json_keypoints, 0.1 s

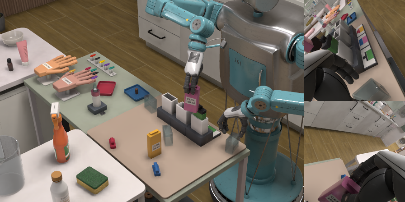R 503 46 267, 4 -4 -100, 88 47 1, 18, tips 16 30 124, 22 63 125, 4 63 125. L 412 173 96, -1 0 -100, -30 95 1, 46, tips 15 -16 124, 21 -77 125, 4 -77 126. Base. Camera 1556 1146 1279, -51 -64 -57, -77 63 -3
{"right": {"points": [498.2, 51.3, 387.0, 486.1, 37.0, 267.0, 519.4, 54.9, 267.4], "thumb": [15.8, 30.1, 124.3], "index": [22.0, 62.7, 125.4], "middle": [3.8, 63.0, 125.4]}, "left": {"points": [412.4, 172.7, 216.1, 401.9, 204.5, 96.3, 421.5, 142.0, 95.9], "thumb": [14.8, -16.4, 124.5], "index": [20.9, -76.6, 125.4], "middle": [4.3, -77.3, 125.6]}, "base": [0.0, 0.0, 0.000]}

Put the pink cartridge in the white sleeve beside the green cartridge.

{"right": {"points": [481.3, 19.7, 405.6, 473.5, 7.6, 285.9, 495.4, 15.1, 286.0], "thumb": [17.7, 52.2, 116.4], "index": [20.8, 48.0, 120.2], "middle": [4.1, 55.2, 122.2]}, "left": {"points": [412.2, 172.6, 216.0, 401.7, 204.3, 96.2, 421.3, 142.0, 95.8], "thumb": [14.9, -16.5, 124.5], "index": [20.9, -76.4, 125.4], "middle": [4.3, -76.6, 125.6]}, "base": [-0.1, 0.2, 0.000]}
